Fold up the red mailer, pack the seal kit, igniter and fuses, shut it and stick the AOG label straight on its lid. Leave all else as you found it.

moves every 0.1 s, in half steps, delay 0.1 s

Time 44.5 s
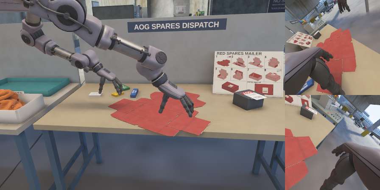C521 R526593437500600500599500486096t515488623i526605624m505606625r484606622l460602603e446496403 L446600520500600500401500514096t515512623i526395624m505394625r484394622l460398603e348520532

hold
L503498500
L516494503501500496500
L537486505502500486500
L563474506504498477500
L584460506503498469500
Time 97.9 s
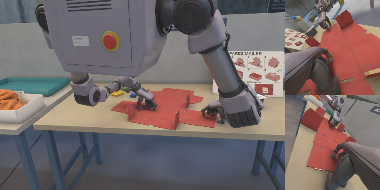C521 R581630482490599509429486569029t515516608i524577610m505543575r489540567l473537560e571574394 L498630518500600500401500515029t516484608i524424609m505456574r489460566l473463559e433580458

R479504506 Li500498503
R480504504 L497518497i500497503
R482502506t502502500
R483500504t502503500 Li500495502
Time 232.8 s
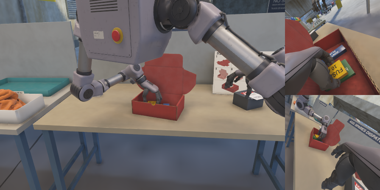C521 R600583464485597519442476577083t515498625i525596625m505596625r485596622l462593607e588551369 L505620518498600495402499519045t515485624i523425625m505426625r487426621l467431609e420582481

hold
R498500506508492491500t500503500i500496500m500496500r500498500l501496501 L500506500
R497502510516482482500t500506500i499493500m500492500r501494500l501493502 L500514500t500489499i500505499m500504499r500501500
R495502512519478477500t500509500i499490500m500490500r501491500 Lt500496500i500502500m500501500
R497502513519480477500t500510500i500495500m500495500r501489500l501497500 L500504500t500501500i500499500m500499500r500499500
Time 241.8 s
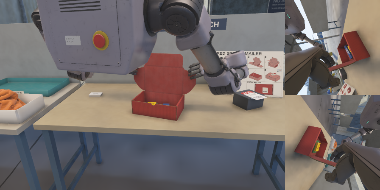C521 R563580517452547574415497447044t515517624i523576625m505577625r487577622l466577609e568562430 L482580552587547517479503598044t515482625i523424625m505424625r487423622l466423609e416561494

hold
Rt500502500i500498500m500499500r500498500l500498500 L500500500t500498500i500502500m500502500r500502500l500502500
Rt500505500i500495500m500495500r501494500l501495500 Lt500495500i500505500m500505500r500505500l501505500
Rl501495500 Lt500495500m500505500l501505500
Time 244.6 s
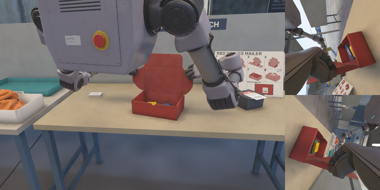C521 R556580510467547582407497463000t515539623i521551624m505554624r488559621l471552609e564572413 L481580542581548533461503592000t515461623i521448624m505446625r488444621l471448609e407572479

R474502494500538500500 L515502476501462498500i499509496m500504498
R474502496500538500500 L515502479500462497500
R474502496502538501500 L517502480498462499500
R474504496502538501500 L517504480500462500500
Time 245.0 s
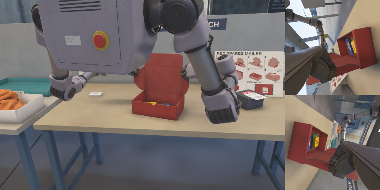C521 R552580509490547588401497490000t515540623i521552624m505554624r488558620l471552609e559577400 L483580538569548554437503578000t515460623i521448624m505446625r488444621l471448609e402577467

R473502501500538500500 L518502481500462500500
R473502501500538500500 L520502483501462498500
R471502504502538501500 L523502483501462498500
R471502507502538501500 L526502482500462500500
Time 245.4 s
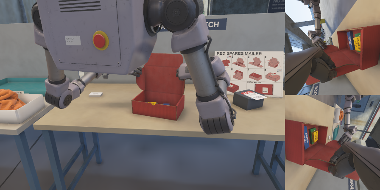C521 R548580509514547587402497517000t515540623i521552624m505554624r488558620l471552609e550581392 L487580535552547571419503558000t515460623i521447624m505446625r488444621l471448609e402581455

R471502509500536500500 L527502486500466500500
R472502511500532500500 L526502488500470500500
R482502509500520500500 L518502491500478500500i499512495r500501500
R490500505500512500500t503515494i499488495 L511500496500488500500
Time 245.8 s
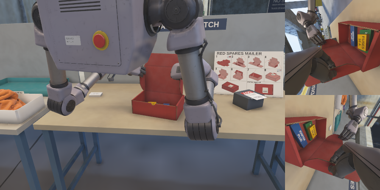C521 R543580510531547583407497537000t515540622i521553625m505554624r488558620l471552609e541583391 L490580533537547580409503541000t515459623i521447625m505446625r488444621l471448609e408584447

L506500500500496500500
R497502503
hold
hold
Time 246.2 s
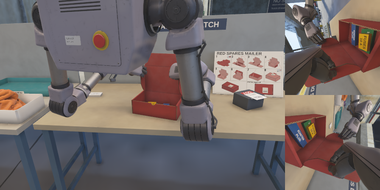C521 R543580511534547581408497540000t516540622i521553625m505554624r488558620l471552609e537584391 L491580532534547581407503537000t515459623i521447625m505446625r489445621l471448609e411584444

R493510489504500498500 L496510489504500498500
R487518478508502496500 L491518477510500495500
R483524470511502496500 L487526468512500495500
R485526471512500495500 L489526470512502495500
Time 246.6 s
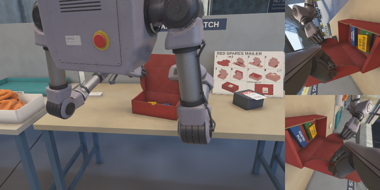C521 R541583507536542583409496541000t515540622i521553625m505553623r488558620l471552609e533584385 L490583529535542584407503537000t515459623i521447625m505446625r489445621l471448609e409584437

R489526475514500493500 L491526474512502495500
R489528475512500495500 L489528475512500495500
R488532474512500495500 L489532475512500495500
R490532478512500495500 L491532477512500495500t503485494i499513494r500501500
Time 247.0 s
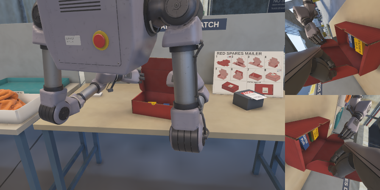C521 R538587502537532587408496540000t515540622i521553625m505553623r488558620l471552609e525584376 L488587523537532587408504538000t515459623i521446625m505446624r489445621l471448609e408584426

R491534479512500495500i499487494m500498499 L491534479512500495500
R494534479512500495500 L490534484512500495500
R496536480514500493500 L490536484514500496500
R497538482512502492500 L489536485514498496500
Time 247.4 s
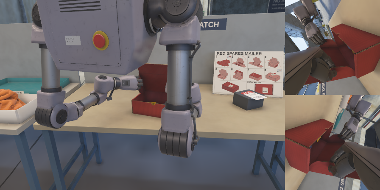C521 R537593497538522590408496539000t515540622i521553625m505554623r488558620l471552609e516582371 L485593520539522589408503539000t515459623i521447625m505446624r489445621l471448609e410583417

R497538485511502493500 L490536487512498495500
R498538487512500495500 L492536488512500495500
R498536490512500495500 L494534492511500496500
R498532493510502495500 L497530495508500496500i499513494m500503499r500502499
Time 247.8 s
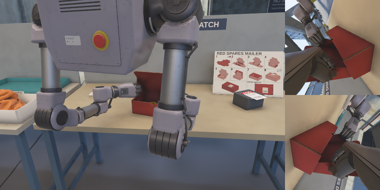C521 R537599495538513591408496539000t515540622i521553625m505554623r488558620l471552609e511581370 L484599517539513591408503539000t515460623i521447625m505446624r489445621l471448609e413582412

R498524496505502497500 L498522496505498497500
R498514499 L500512497504498498500
R500506500500500500500 L500506500
hold
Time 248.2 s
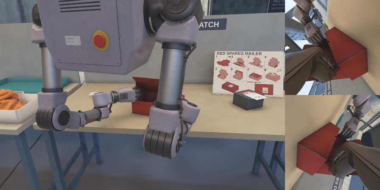C521 R536603494539509592408497540000t515540622i521553625m505554623r488558620l471552609e508581370 L483603516539508592408503539000t515460623i521447625m505446624r489446620l471448609e415581410

R500502503500500500500
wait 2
Lt502488496i499510496m500502500
Lt501496499i500503499m500501500r500501500
Lt500501500i500499500m500499500r500499500
Ll500499500
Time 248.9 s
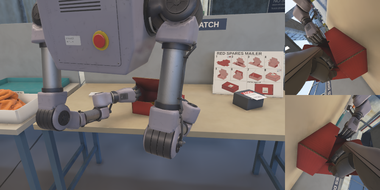C521 R536603494539509592408496539000t515540622i521553625m505554623r488558620l471552609e508581371 L483603516539509592408503539000t515461624i521447625m505446625r489446621l471448609e415581410

Li500499500m500499500r500498500l500498500
Lt500500499i500499500m500498500
Lt500502500i500497500m500496500r500497500l499496500
Lt501507500i501492500m500493500r499493500l498493500
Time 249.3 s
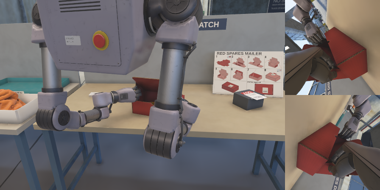C521 R536603494539509592408496539000t515540622i521553625m505554623r488558620l471552609e508581371 L483603517539509592408503539003t514463624i521446625m505444624r488444621l471447609e415581410

Ri499486494m500498500 Lt501509500i501491500m500493500r499492501l498488500
Lm500494501l498491500
Lt500503501i500496501l499494500
hold
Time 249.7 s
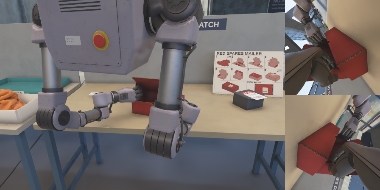C521 R536603494539509592408496539000t515540622i521552625m505554624r488558620l471552609e508581371 L483603517539509592408503539020t515472624i522437625m505436625r488436621l468435609e415581410

L498496493497500500500t500501500i500497500m500497500r500497500l499497500
L485486459486500507500t500505500i501494500m500494500r499494500l499494500
L467476430474502512500t500501500i500499500m500499500r500499500l500499500
L445472448467502514500t500503500i500497500m500498500r500498500l500498500
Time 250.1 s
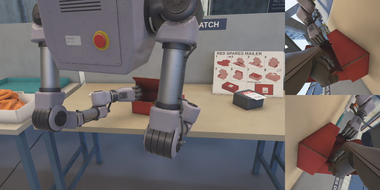C521 R537603494539509592408496539000t515540622i521552625m505554624r488558620l471552609e508581371 L482601511538516591408503538027t515474624i522432625m505432625r487432621l467431609e413580407

R497502500 L431470491467502514500t500504500i500496500m500496500r500496500l499496500
L419468531466500516500t500508500i501491500m500491500r499491500l498492500
L419472546464500514500t500511500i501490500m500489500r499489500l498490500
L447470547463500513500t500512500i501489500m500489500r499489500l498492500
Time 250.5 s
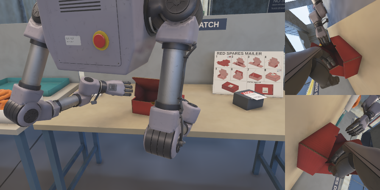C521 R536603494539509592408496539000t515540623i521552625m505554624r488558620l471552609e508581371 L465596511535545582408502538042t515481624i523424625m505424625r487424622l466424610e378573420

Rt504515495i499485493m500496499l500499500 L482470543463498513500t500512500i501489500m500489500r499489500l498490500
L506466542463496513500t500511500i501489500m500489500r499489500l498490499
L511464546463496513500t500511500i501489500m500489500r499489500l498492499
L510462547463496513500t500511500i501489500m500489500r499489500l498493498
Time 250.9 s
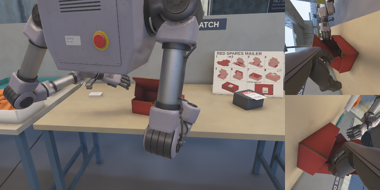C521 R536603494539509592408496539000t515540623i521552625m505554624r488558620l471551609e508581371 L463591519530565570407503537067t515494624i524412626m505412625r486412622l463412609e371570439

Rt504517494l500499500 L512462547461496514500t500512500i501490500m500489500r499490500l498492497
L515464547461496514500t500511499m500489500r499491500l498491496
L518466550461496514500i500495500r499493500
L518474547463496513500i500496500
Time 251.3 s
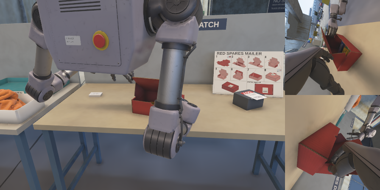C521 R536603494539509592408497540000t515540624i521552625m505554624r488558620l471550609e508581371 L466583529519586547406503533096t515509624i525399626m505397626r484398622l461401605e385572465

L522480545463496513500
L537490542463498513500
L559496542464498514500
L586502531470498511500
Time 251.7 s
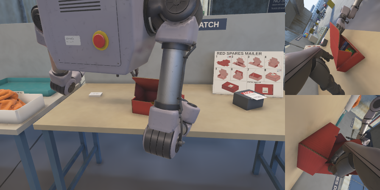C521 R536603494539509592408497540000t515540624i521552625m505554624r488558620l471550609e508581371 L473581538510597523405503530096t515510624i526398626m505396625r484396622l461400604e407571480

L606506524474498509500
L613510515477498509500
L617514508477498509500
L609526493484500507500
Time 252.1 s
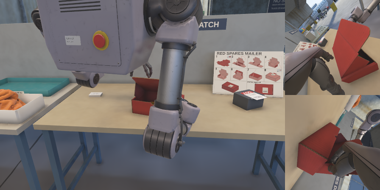C521 R536603494539509592408497540000t515540624i521552625m505554624r488558620l471550609e508581371 L493583540504600506404502529096t515510624i526398626m505396625r484396622l461400604e427568487

L599542479490502502500
L586562463496504502500
L565568458500504500500
L536560470
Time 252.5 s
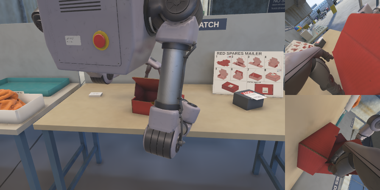C521 R536603494539509592408497540000t515540624i521552625m505554625r488558620l471550609e508581371 L514594534501600499405501531096t515510624i526398626m505396625r484396622l461400604e447565483

L512542489501502498500
L500526500
Rt503512495i499489495 L497522500
Rt501504499i500496499m500499500 L498514499
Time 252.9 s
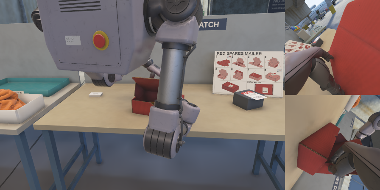C521 R536603494539509592408496540000t515540624i521552625m505554625r488558620l471550609e508581371 L516601532501600499405501532096t515510623i526398626m505396625r484396622l461400604e448566481

Rt500499500i500501500m500501500 L498510499
Rr500501500l500501500
Ri500501500m500501500r500502500l500502500 Lt502499501i500498500
Rt500499500i500501500m500501500 Lt502498501
Rt500497500i500503500m500503500r500504500l499504500
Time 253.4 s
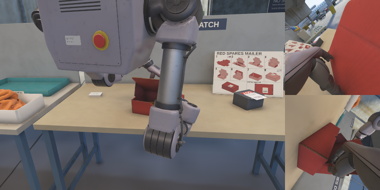C521 R536603494539509592408496540002t515538624i521554625m505555625r488559620l471551609e508581371 L516601533502600500405502532096t514511623i526397625m505396625r484396622l461400604e448566481

Rt500493500i501508500m500507500r499507501l498507500
Rt500491500i501510500m500508500r499508501l498509500
Rt500494500
Rl499507500 Lt502498501
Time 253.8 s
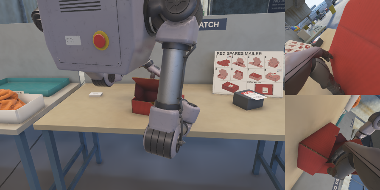C521 R536603494539509592408496540017t515530624i522562625m505562625r487566621l469559609e508581371 L516601533501600500405501532096t514510624i526396625m505396625r484396622l461400604e448566481

Rm500502500r500500501l499506500
R496498492499500502500t500498500i500502500m500503500r500500501l499506500
R482488459488500505500t500495500i500505500m500506500r500504500l499507500
R473476427475500511500t500498500i500502500m500502500r500501500l499503500 Lt502498501i500501501
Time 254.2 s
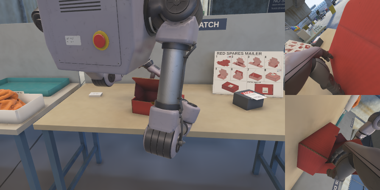C521 R536603494539509592408496540021t515529624i522565625m505565625r487568622l468566609e508581370 L516601533501600500405501532096t515510624i526396625m505396625r484396622l461400604e448566481

R492472423468500513500t500496500i500504500m500504500r500504500l499504500 Lt502498501
R525472443467500514500t500494500i501506500m500506500r499506500l499506500
R566474462467500514500t500490500i501510500m500509500r499509500l498509500
R587474469469500515500t500488500i501511500m500511500r499511500l498509500 Li500501500
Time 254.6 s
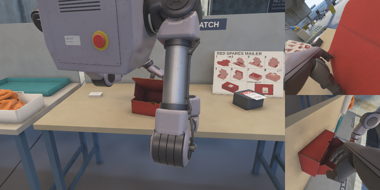C521 R537598479537534586409497541034t515522624i523572625m505572625r487574622l466573609e526575352 L516601533501600500405501532096t515511624i526397625m505396625r484396622l461400604e448566481

R569476480473496519500r499507500l499507500 Lt502497501
R538478493476494525500r500503500l499504500 Lt500496501
R514480499478492529500 Lt500492502i500501500m500502500
R507478501481490531500i500501500 Lt500488503i500503501m500503500
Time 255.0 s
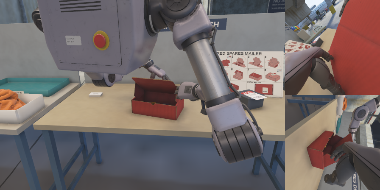C521 R549594476530552580408493539053t515513624i524581625m505581625r486582622l465581609e551569351 L516601533501600500405501532096t515510624i525400626m505396625r484396622l461400604e448566481

R504478501483488533500 Lt500492502i500501500
R505480504486488532500 Lt501496501m500501500
R503480505486488532500 Lt501501500i500499500m500499500
R503480505484488531500 Lt501502500i500497499
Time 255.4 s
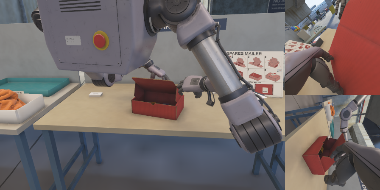C521 R549590476507568573409474533055t515512624i524581625m505581625r486582622l465582609e563567358 L516601533502600500405502532089t514504625i525402627m505399625r484396622l461400604e448566481

R505480507483488533500 Lt501503499
R506482505483488533500 Li500497499m500499500
R505482507484488534500
R504482508486488532500 Lt502503500
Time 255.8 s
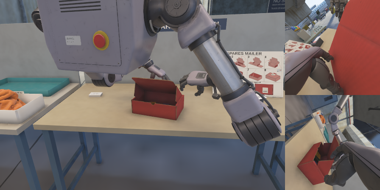C521 R549586477487575565413459529055t515512624i524581625m505581625r486582622l465582609e566568364 L516601533502600500405502532091t513506625i525401626m505398625r484396622l461400604e448566481

R505484510484488531500
R505486510484488531500 Li500497499
R507488511484488531500 Lt501501500
R505488512484488531500
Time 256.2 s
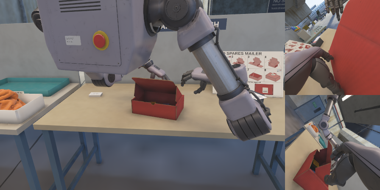C521 R550582479464576555423443527055t515512624i524581625m505581625r486582622l465582609e567571374 L516602533502600500405502532094t514508624i525400626m505397625r484396622l461400604e448566481

R504490514484488531500
R504494514484488531500
R504496514484488531500
R501498514484488531500
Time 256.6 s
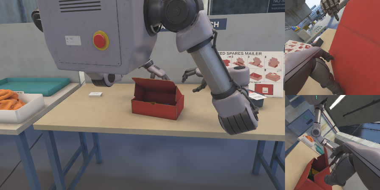C521 R550580481440569540437428528055t515512624i524581625m505581625r486582622l465582609e564574389 L516602533502600500405502532094t514508624i525400626m505397625r484396622l461400604e448566481

R487500518488490524500
R473500519491494516500
R474500515495496509500
R485500508498498506500
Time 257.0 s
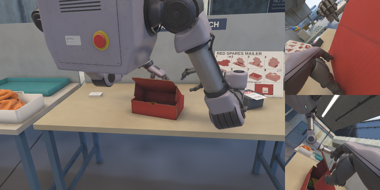C521 R547579485428562531446421531055t515512624i524581625m505581625r486582622l465582609e561576397 L516602533502600500405502532094t514508624i525400626m505397625r484396622l461400604e448566481

Li500497499
R497502500
hold
hold
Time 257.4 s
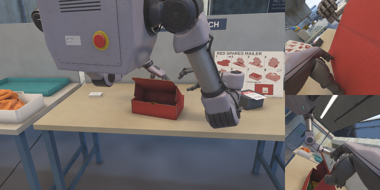C521 R545579486426560530448420531055t515512624i524581625m505581625r486582622l465582609e559577398 L516602533502600500405502532095t514508624i525400626m505397625r484396622l461400604e448566481

R479504500503500497500
R458506506505500497500
R446506514505500497500
R448502518505502497500
